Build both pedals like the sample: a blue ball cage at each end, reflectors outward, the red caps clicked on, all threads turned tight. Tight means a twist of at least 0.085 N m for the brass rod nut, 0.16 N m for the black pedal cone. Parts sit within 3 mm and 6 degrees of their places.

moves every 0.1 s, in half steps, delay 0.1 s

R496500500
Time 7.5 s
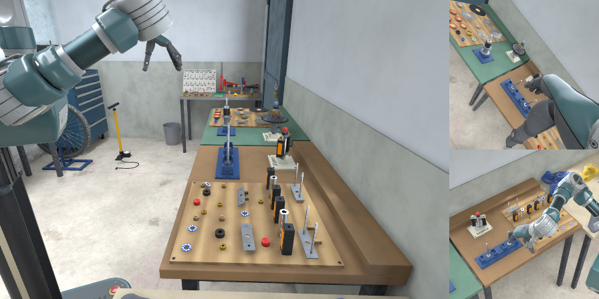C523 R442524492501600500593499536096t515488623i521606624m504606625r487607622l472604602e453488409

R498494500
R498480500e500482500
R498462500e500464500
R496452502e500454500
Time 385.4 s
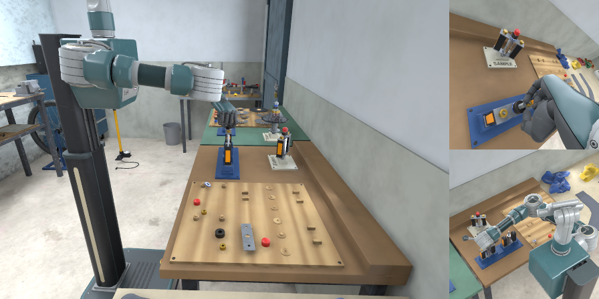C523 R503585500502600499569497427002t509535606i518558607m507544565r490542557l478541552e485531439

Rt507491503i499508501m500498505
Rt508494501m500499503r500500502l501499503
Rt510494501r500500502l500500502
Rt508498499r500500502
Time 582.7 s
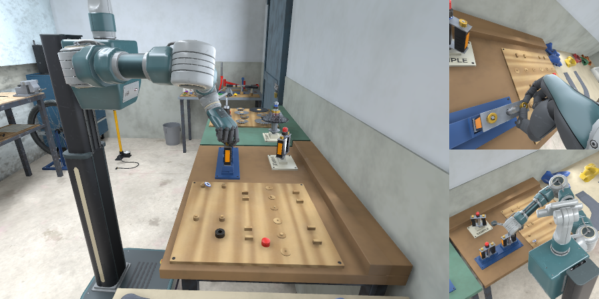C523 R501588458501600499567499425001t518535606i520558609m506544564r490541557l478541552e480516400

R499498503500468500500t500499500i498500500r500499501l500499501
R498498501500436500500t500499500i499502500m500499501
R500500500500406500500t500498501i499502500e461474425
R500500500500388500500t499497501i499502499e446466408
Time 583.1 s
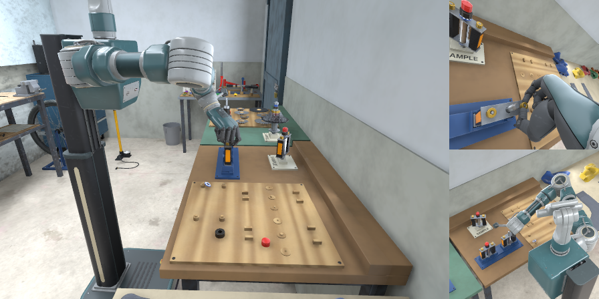C523 R502588458501600499587499451004t518533606i519560609m506544564r490540558l478540553e476512391

R501500502500384500500t499497501i499502499
R500498504500384500500t500499499e434474414
R500500504500384500500i500502500m500500503r500500502l501500501
R500498504500396500500m500500505r500500503l500500502e455458459
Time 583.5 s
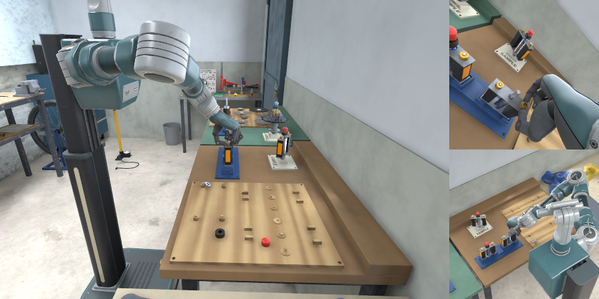C523 R502589458500600499598500520008t517531607i518562608m506544564r490540558l478540553e467508378

R499498503503412501500m500500506r500500503l500500503
R500498504503424501500e494426520
R502498504502452499500m500500503r500500502
R503496503m500500502r500500502l500500502
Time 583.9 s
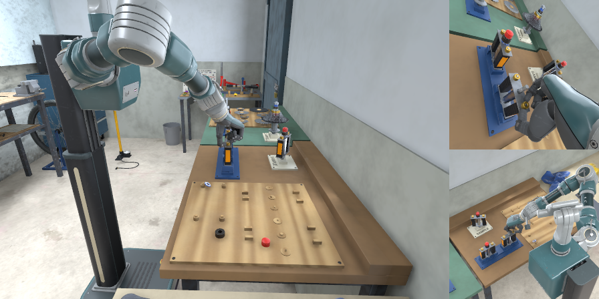C523 R502589458500600499565501576008t517531606i518563608m506544570r490540561l478540555e461497375

Rm500500502r500500502
R498500501500500500500i500499500m500500502r500500502
Rr500500502l501500501
R497500503r500500502
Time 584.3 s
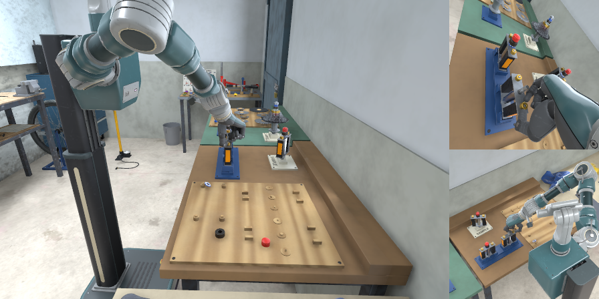C523 R502588458501600499558500581008t517531606i518563608m506543573r490540564l478540557e461493377

Rt500502500i500497500m500500501l501499502
R497500503500504500500t500505500i500495500
R497500503500514500500i500495500e495530480
R495502503500540500500t500502500i501494499e490582460
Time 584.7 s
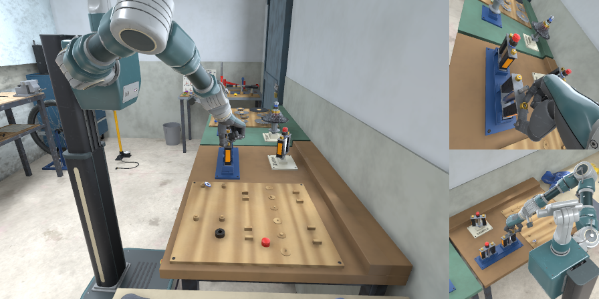C523 R502588459500600499559500581004t517533606i518560608m506543574r490540566l479539559e461494377

R496500500500570500500t501500499i501498498e491616458
R497500499499592498500t501505497i501494496m500500498r500501498l500500498
R498500501499606498500t502510494i502491494m500500497r500500497
R497498503499616498500t502511494i502490494m500500497r500500497l501500497e558538564
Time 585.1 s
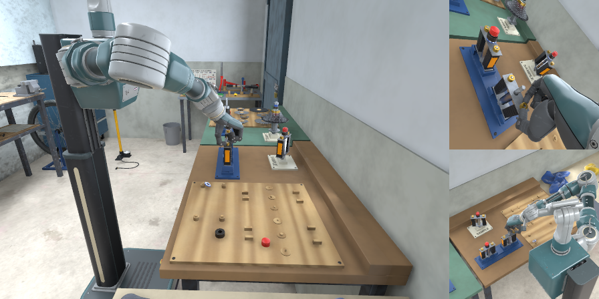C523 R502588458500600499587500549002t517533606i519558608m506543574r490540565l479539559e461512371

R495498504500622500500t501511495i502489494m500500497r500500497
R495500504500624500500m500500497r500500497l501501498e570520600
R493500503498624501500m500500497r500500497l500500498e564510605
R494500505497608499500m500500497r500500497l500500498
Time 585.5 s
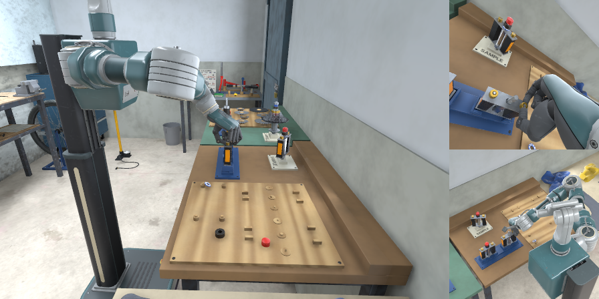C523 R502588458500600500594500467001t517534606i518558608m507543570r490540561l479540556e473519387

R495498504497564499500
R497498503498524501500m500500497r500501498l500501498
hold
hold
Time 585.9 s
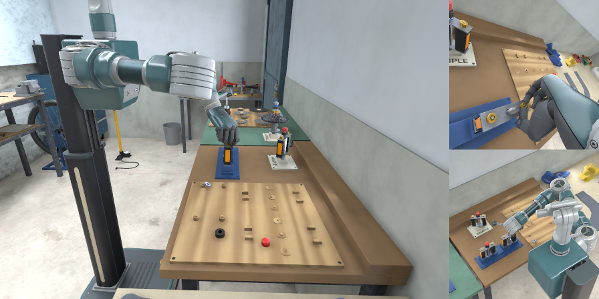C523 R502588458501600499566499425001t517535606i518558608m507544566r491540558l479540553e479522398

R497500503500484500500t501507496i501492496m500500499l500500499
R499500503500464500500t500502499i500498499m500500501l500500501
R499500503500430500500t500499500i500501500l500500501e481434458
R501500502500402500500t500498500i500502500
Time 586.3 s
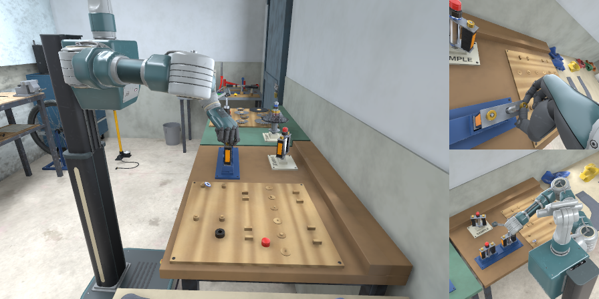C523 R502588458501600499575499433002t517534606i518558608m507543565r491541558l478541552e479521396

R500498500500388500500t500497501i500502500e446446412
R500500500500386500500t500497501i500502500
R501498502500384500500t500498500
R499500503500386500500t500500499i500502500m500500503r500500502l500500501e440470437
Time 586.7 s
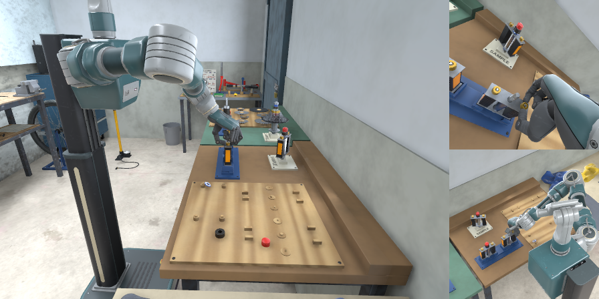C523 R502588458501600499600499502006t517531607i518561608m507543566r491541558l478541553e470509382

R500498504500400500500m500500505l501498503
R500498504501414502500t500501500m500500505
R500498504503426501500r500500502e495432518
R503498503504454498500m500500502l500500502
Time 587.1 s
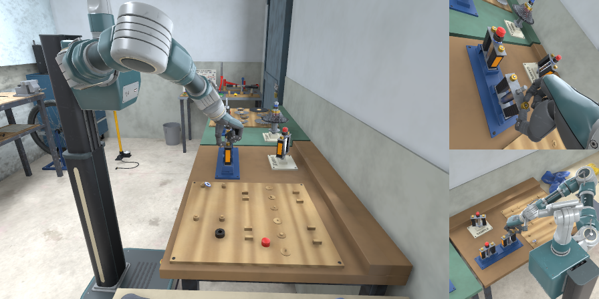C523 R502589459500600498573501568007t517531606i518563608m507543570r491541560l479539555e461501374

Rm500500502r500500502
R496500502500496500500r499500502l500500502
Rm500500502l500500502
Rr500500502
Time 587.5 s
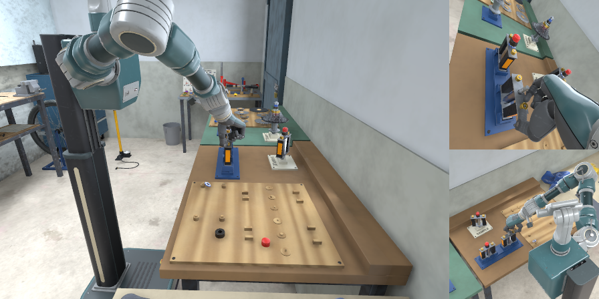C523 R502588459501600500558500582007t517531606i518563608m507543573r490540562l479539558e461494377

R499500503500502500500t500502500i500497500r500500503l500500501
R499500503500506500500t500505500i500495500
R497500503498514501500i500495500
R495500503498538501500t500502500i500494500r500500501
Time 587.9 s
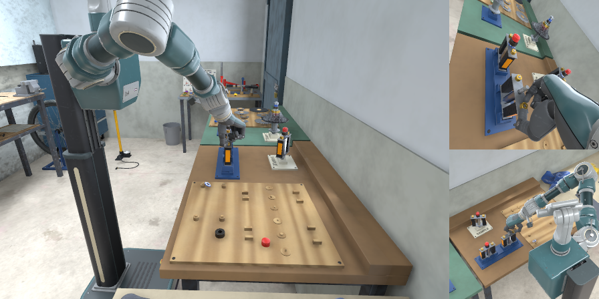C523 R503588459501600500559500581004t517533606i518560608m507543574r490540565l478539559e461495376

R496500502500564500500t501501499i501496498
R497500499500580500500t502506496i502493495m500500497r500500497l501501498
R498500501499596498500t502511494i502490493
R497500503499612498500m500500497r500500497l501501497e554536554
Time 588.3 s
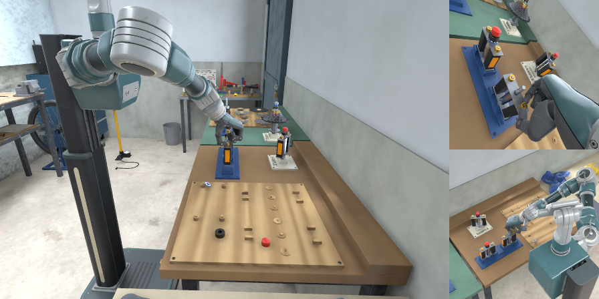C523 R502588458500600499585501552002t517534606i519558608m507543573r490540565l479539559e462506373

R495500504499620498500t501512495i502489494m500500497r500500497
R495500504500622500500m500500497l500500498e567524597
R495500504498622501500m500500497r500500497l500500498
R494500505498618501500e549524592
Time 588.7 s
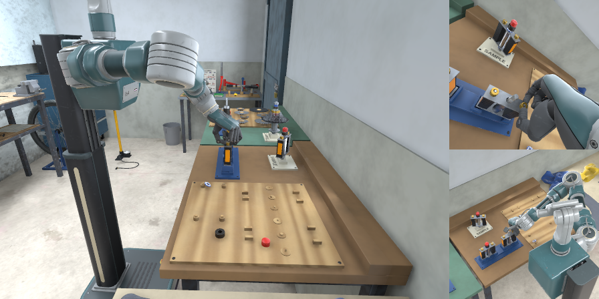C523 R502588458501600500596500473001t517535606i518558608m507543569r490540561l479540556e473513387

R494500505498580501500t502511494m500500497r500501497l500501498e529512564
hold
Rm500500497r500501498l500501498
R497500503499500503500
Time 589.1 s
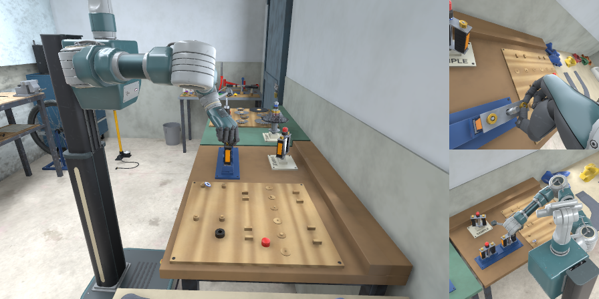C523 R502588458501600499566499425001t517535606i518558608m507543566r490541558l478541553e480516400

Rm500501498r500501498l500501498
hold
R499500503500498500500t501509495i502490494
R499500503500486500500t501503498i501496498r500500501l500500501
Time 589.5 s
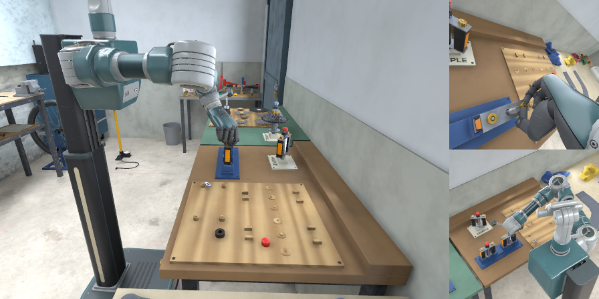C523 R501588458500600499566499425001t518535606i518558608m507544563r490542556l478542551e480516400

R499500503500468500500t500499500i500501500m500499501l500499501
R499500503500436500500t500499500
R500500500500404500500t500498501i500502500e461472425
R500498500500388500500t500497502i500502500e447464410
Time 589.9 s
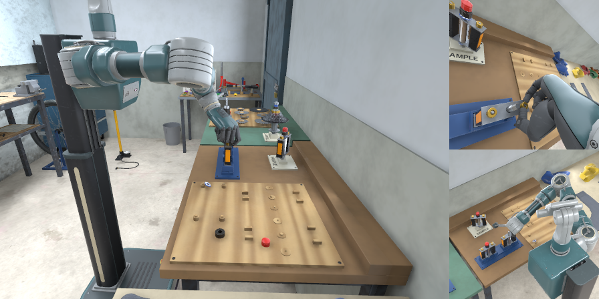C523 R502588459500600499582499443003t518534606i518560609m507544564r490542557l478541552e478514396

R500498500500384500500t500497502i500502500
R501498502500384500500t500498499e433472412
R499500503503386501500t500500498i500502499m500500505r500500503l501499503
R500500504503398501500l501499504e455462459
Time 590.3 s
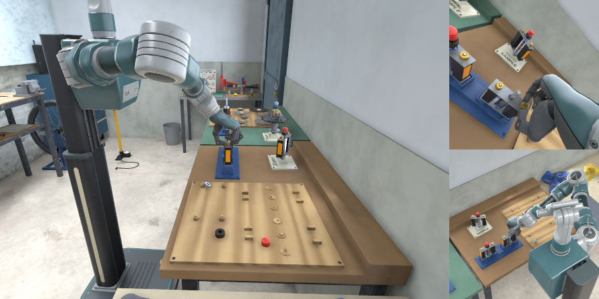C523 R502588458500600498598500520007t518531608i518562609m507543564r490542557l478541552e467508378

R500500504502414499500m500500506r500499504
R501498506502426499500i499500500m500500504r499500503l500500503
R502496504502450499500i500499500m500500504e504440527
Rr500500502
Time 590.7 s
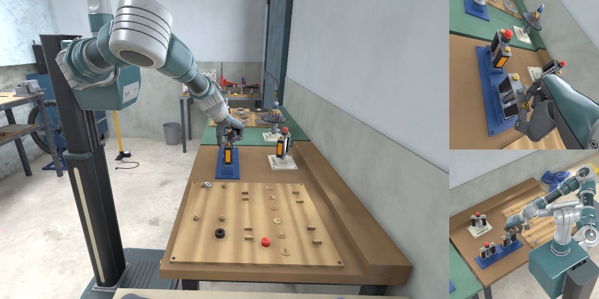C523 R502589459500600499566501575007t518531606i518563608m507543571r490541562l479540556e461498375

R498498501500496500500r500500502l500500502
Rm499500501r500500502
hold
Rt500501500i500499500r500499502l501499501
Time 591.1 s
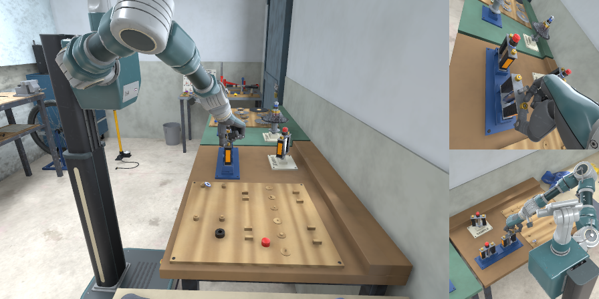C523 R502588459501600499558500581007t518531606i518562608m506543573r490541564l478540558e461493377

R497500503500504500500t500505500i500495500
R497502503500512500500e495526485
R495502503500538500500i501495500e490578463
R495502503498566501500t500499499i500499499e493618461
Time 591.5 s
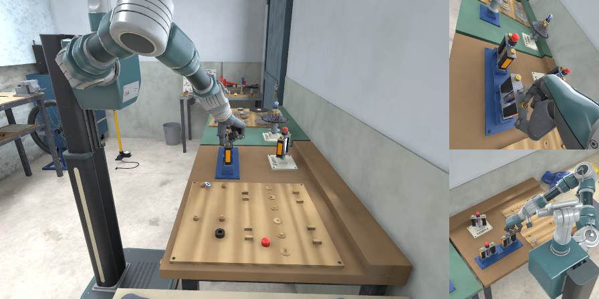C523 R502588459501600499561500579002t518534606i518560608m506543574r490541566l479539560e461496376

R499500498500588500500t501504497i501495497m500501499r500500498l500500498
R500500500499606498500t501509495i501491495m501500497r500500497
R497498503499618498500t502510495i502490494r500500497l501500497
R495498504499622498500t501510495i502489494m500500497r500500497e568530581
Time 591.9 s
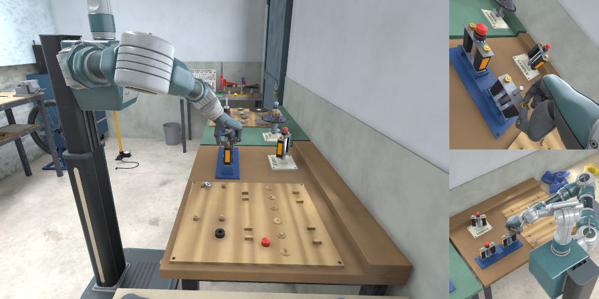C523 R502589458500600499595501533002t518535605i518558607m506543572r490540564l479539558e463514373

R495500503500622500500t501511495m500500497r500500497l501501497e569516598
R495500504498622501500m500500497r500500497e564510605
R494500505496612502500m500500497r500500497l500500498
R495498504496570500500m500500497r500501497l500500498
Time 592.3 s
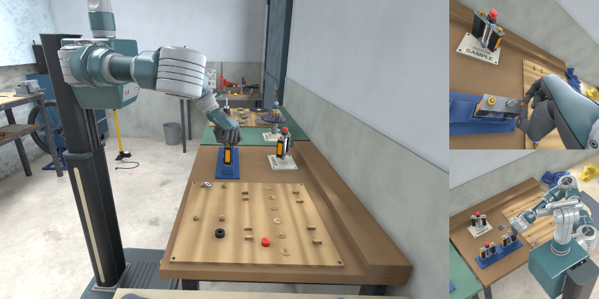C523 R502588458500600500586500449001t518535606i518558608m507543568r490540560l479540555e476519392

hold
Rm500500497r500501498l500501498
hold
hold
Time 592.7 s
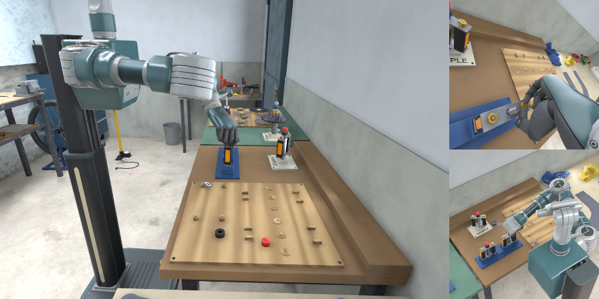C523 R502588458501600499566499425001t518535606i518558608m507543565r490541558l479540552e480522399

R499498503500484500500t501507497i502492496m500501500r500501499
R499498503500464500500t500502499i500497499m500500501r500501500
R501500502501432502500t500499500i500501500r500500501e481432458
R501500502501402502500t500498500
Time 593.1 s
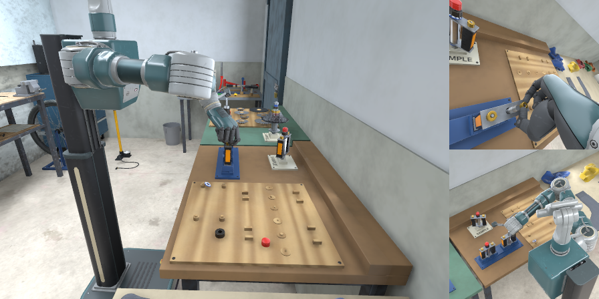C523 R502588458501600498575499433002t518535606i518559608m507544564r490542557l478541552e479521397

R498498501500388500500t500498500i500502500e447452414
R498500501502384499500t500498500i500502500e436474409
R501500502502384499500
R499498503500386500500i500502500m500500501l500499501e439470431
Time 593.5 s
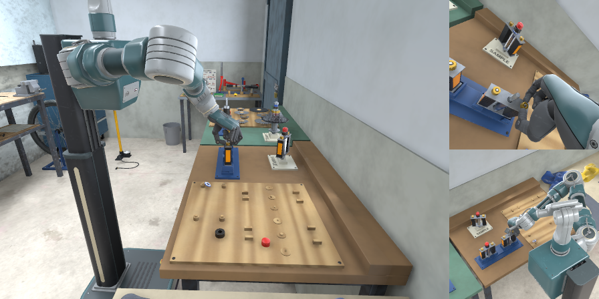C523 R502588458500600499600500501005t518532606i518561608m507543564r490542558l478541552e470509382

R500498504500400500500m500500504r500500502l500500503
R500500504503414501500m500500505r500500503l500500503e478448490
R500502504503426501500m500500504l500500503
R502498504502454499500m500500503r500500502
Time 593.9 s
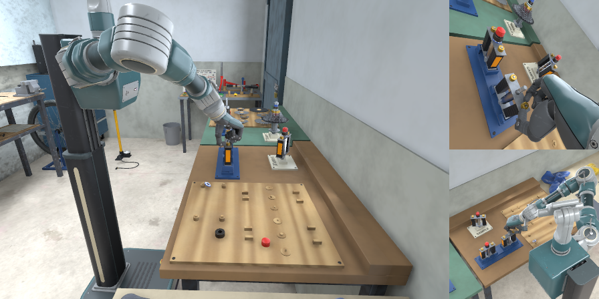C523 R502589459500600498574501568007t518532606i518563608m507543568r490542560l478540554e461501374

R502498504502482499500r500500502l500500502
Rm500500502
R498498501500500500500m500500503r499500502l500500502
hold
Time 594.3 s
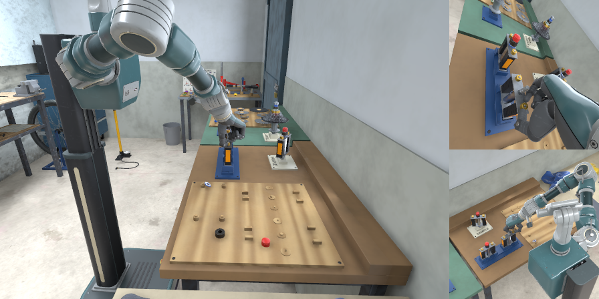C523 R503588459500600500558500581007t518531606i518563608m507543571r490542562l478540557e461495376

Rt500502500i500497499m500501502r500499504l501499503
R497500503500504500500t499505500i500495499l501499502
R496500502500514500500i500495500r500499502
R494500501500538500500t500498500i501495500
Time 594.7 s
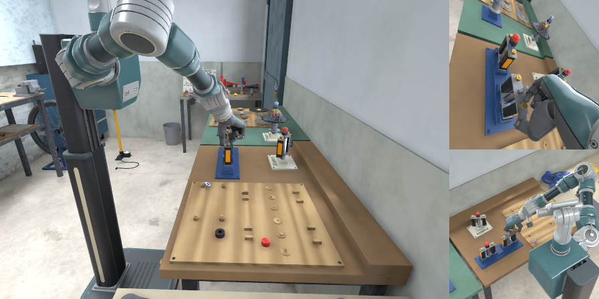C523 R503588459500600499559500581004t518533606i518560608m507544574r490541566l479539560e461495376

R496500500498564501500t501500499i500498499
R498500501499580498500t501505497i501495497m500500498r500500498l500500498
R498500501499596498500t502511495i502492495m500500497r500500497l501500497e532548527
R496500502500612500500t502511495i502491495m500500497r500500497
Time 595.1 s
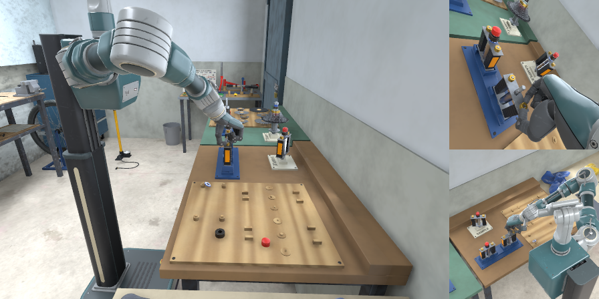C523 R502588458500600499585501552003t517533606i518558608m507544574r490540566l479539559e462506373

R495500504500620500500t502512495i502489494m500500497r500500497l501501497e566528582
R495500504499622498500m500500497r500500497
R495500504497622499500m500500497r500500497l500500498e561530599
R495502504498618501500m500500497r500500497l500500498e549524592
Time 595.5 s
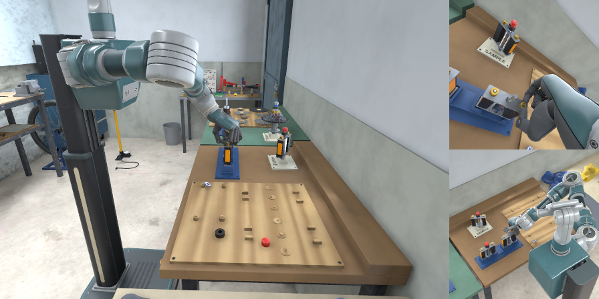C523 R502588458501600500596499473002t518535606i519558608m507544569r490540562l479540555e473513387

R495500504498580501500
Rm500500497r500501497l500501498
R496500502499506503500
Rm500500497l500501498
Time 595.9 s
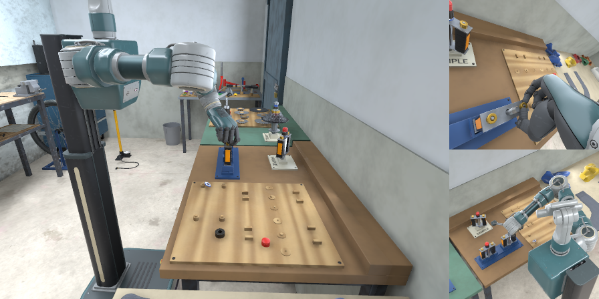C523 R502588458501600499566498425002t516535606i520558608m507544566r490540558l479540553e480517400

hold
R499500503500498500500t502509496i501491495m500501499r500501499
R499500503500486500500t501504498i500496498m500500501
R499500503500468500500t500499500i500501500r500500501l500500501e491486480
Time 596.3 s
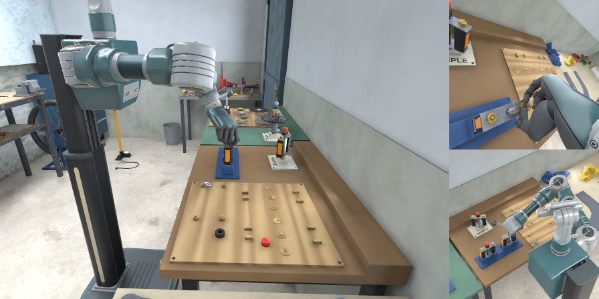C523 R502588458501600499567499426002t517535606i520558608m507544563r490541557l478541551e480517400

R501500502500436500500r500499501
R500500500500406500500t500498501i500502500e462466427
R500500500500388500500t500497500i500502500
R498500501500384500500i500502500e437470406
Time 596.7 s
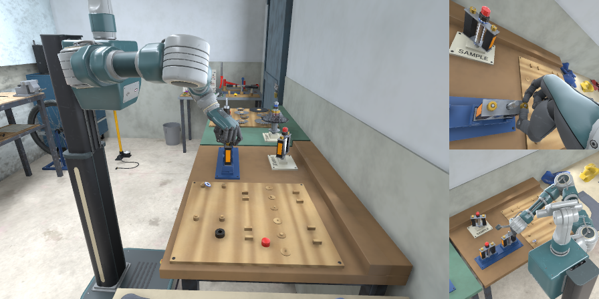C523 R502588458500600499591499459004t517533606i519560608m507544564r490541558l478541552e476512391

R499500503500384500500
R500498504500386500500t500501500i500501500m500500501e439468431
R500498504502398499500t500501500i499501500m500499503r500500502l500500502
R500498504503412501500m500499505e475448489
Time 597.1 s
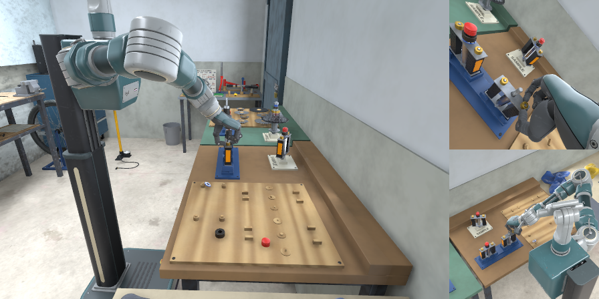C523 R502589458500600498592501539007t517531606i519562608m507544565r490541558l478541552e464506375

R500500504503424501500
R503496503502450499500m500500503r500500502l500500502
Rt501500500m500500503r500499503
Rm500500503r500498503l501498503
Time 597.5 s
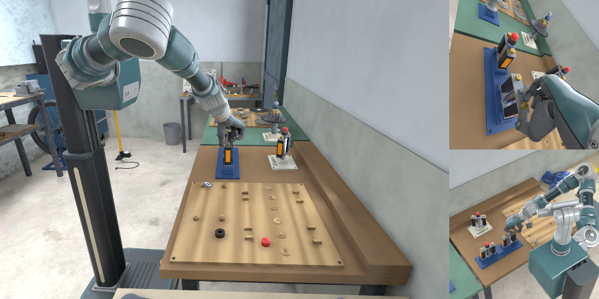C523 R502588459500600499559500580006t517532606i519563608m507543570r490541560l478541554e461495376

R496500502500500500500m500500503r500499503l501498503
Rt500502500i499498499m500501503r500501504l501499504
R497502503500504500500t500505500i500494500
R497502503500512500500
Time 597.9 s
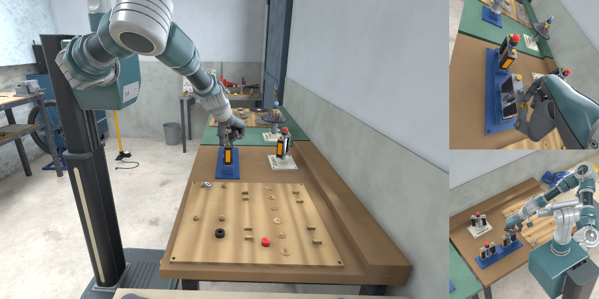C523 R502588459501600500558500582006t517532606i518562608m507543573r490539564l479539558e461494377

R495502503500538500500t500498500i501495500e490572465
R494500501498568501500t501502498i501497497m500500499r500500499l500500499e492612459
R498500496500590500500t501507496i501494496m500500497r500500497l500500497
R499500498499606498500t502513494i502491494
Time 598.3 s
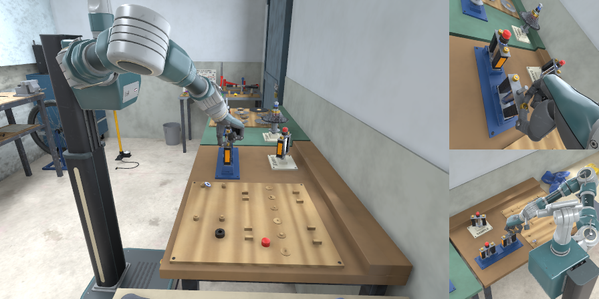C523 R502589459500600499577501564004t517532606i519558608m507544574r490540566l479539560e460507371

R497500503499616498500m500500497r500500497l501500497
R495498504499622498500i502489494m500500497r500500497e569534583
R495500504498622501500m500500497l501501498e571516602
R495500504498622501500m500500497r500500497l500500498e564510605
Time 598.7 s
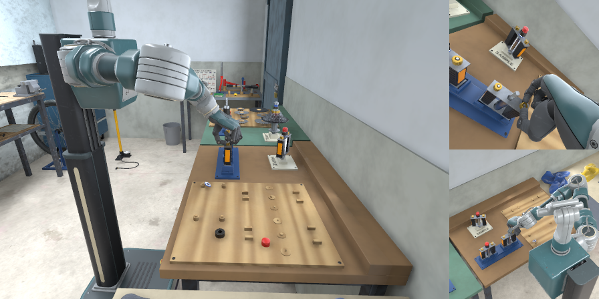C523 R502588458500600500599500490001t516535606i520558608m507544570r491540562l479539556e470518381

R494500505498612501500m500500497l500500498
R495500503498570501500m500500497r499500497l500500498
R496500502498526501500
R497500503498504501500t506511494m500500497r500501498l500501498
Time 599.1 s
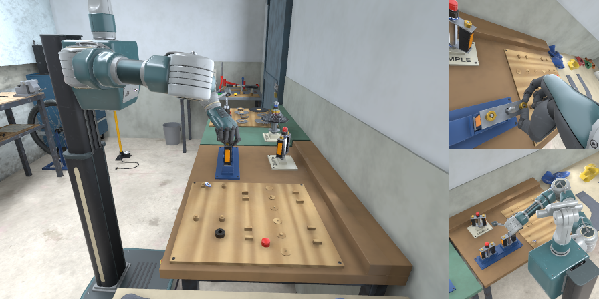C523 R502588458501600500568499426001t514535606i520558608m507544566r490540559l479540553e479522397

hold
R500500504498496501500t504507497i500493497
R500500504498482501500t501502499i500498499m500500501r500499500l500500501
R500500504500462500500t500499500i500501500m500500502r499499501l500499501e493442485
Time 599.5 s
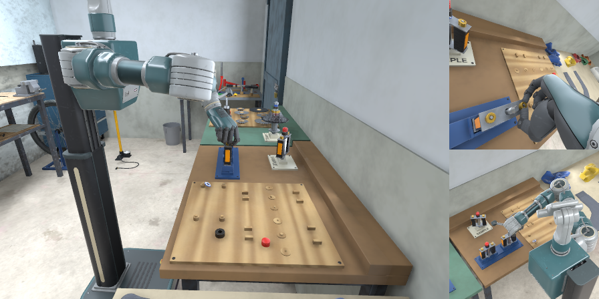C523 R501588458501600499567499426001t515535606i520558608m507544563r490541557l479541552e479522398

R501500502501430502500t500498500
R501498502501400502500t500497501i500502500e459448431
R498500501500386500500t500497501i500502500
R498498501500384500500t500498500e436474408
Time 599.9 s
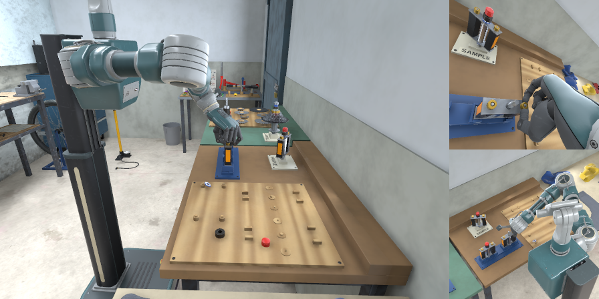C523 R502588459500600499593500463004t515533606i520560608m507544565r490540558l478540553e475512390

R501500502500384500500t500500499e435474420
R502498504500386500500
R499498503502400499500i500501500m500500501r500500501l501500501e456460463
R499498503503414501500t501500500i499501500m500500503r500500502
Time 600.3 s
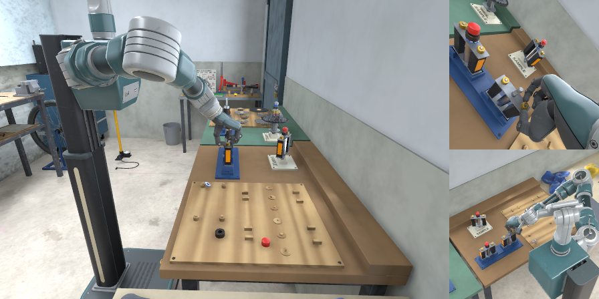C523 R502589458500600498590501543007t515531606i520561608m507544565r490540558l478540553e463507375

R500498504503428501500m500499505r500500503l500500502
R503496505502456499500r500500503
Rt501500501i499500500m500500503r500501503l500499504
Rt501500501m500500503r500501503l501499504
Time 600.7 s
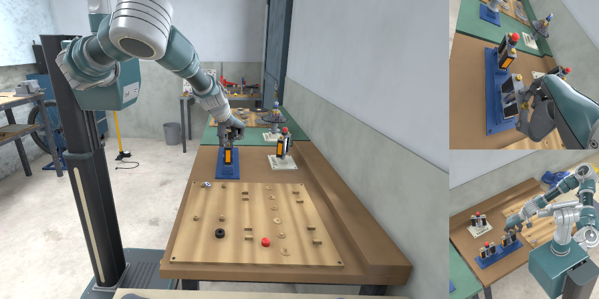C523 R502588459500600499559500581006t516531606i519562608m507543570r490540561l478540555e461495376

Rr500500502l501499502
Rt501503500i500497500m499500503r500500503l501500502
R497500503500506500500t501505500i500495500
R496500502500516500500i500495500
